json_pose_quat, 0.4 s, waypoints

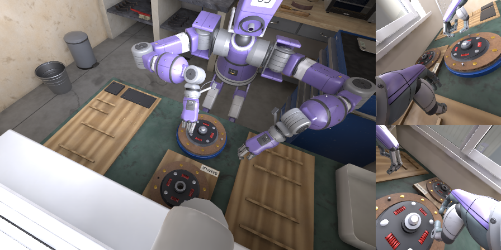R 516 -67 89, 7 5 -100, 97 24 8, 10, tips 18 29 107, 17 65 108, 6 43 74, -10 40 66. L 522 188 72, 0 0 -100, -69 72 0, 43, tips 14 -18 124, 23 -75 126, 6 -76 126, -10 -40 66. Base. Camera 960 51 730, -57 -17 -80, -39 92 7
{"right": {"position": [0.516, -0.067, 0.089], "rotation": [0.011, 0.617, 0.786, 0.039], "gripper": 0.010, "thumb": [0.018, 0.029, 0.107], "index": [0.017, 0.065, 0.108], "middle": [0.006, 0.043, 0.074], "ring": [-0.010, 0.040, 0.066]}, "left": {"position": [0.522, 0.188, 0.072], "rotation": [0.001, -0.374, 0.928, 0.002], "gripper": 0.043, "thumb": [0.014, -0.018, 0.124], "index": [0.023, -0.075, 0.126], "middle": [0.006, -0.076, 0.126], "ring": [-0.010, -0.040, 0.066]}, "base": [0.000, 0.000, 0.000]}

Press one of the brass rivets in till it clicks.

{"right": {"position": [0.484, -0.087, 0.104], "rotation": [0.032, 0.508, 0.855, 0.097], "ring": [-0.010, 0.040, 0.065]}, "left": {"index": [0.023, -0.076, 0.126]}}
